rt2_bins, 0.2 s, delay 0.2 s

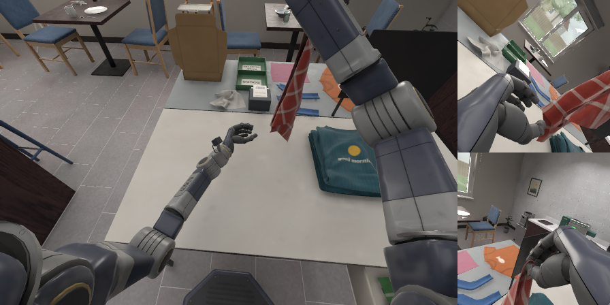R 715 -172 1362, 59 -20 -78, 41 -76 50, 0, tips 15 43 122, 20 55 125, 5 53 124, -13 50 122, -28 52 109. L 652 -41 961, 37 -93 -4, -93 -37 0, 31, tips 16 -26 124, 21 -71 125, 4 -74 125, -13 -71 122, -28 -73 110. Base. Head 5 52. Camera 110 6 1516, 61 5 -79, 9 -100 0

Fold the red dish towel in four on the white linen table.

0 128 128 128 128 128 128 255 128 128 128 128 128 128 128 128 128 128 128 128 128 128 128 127 115 126 125 127 130 194 128 127 128 128 129 128 128 129 128 128 129 128 128 128 128 128 128 128 128 128
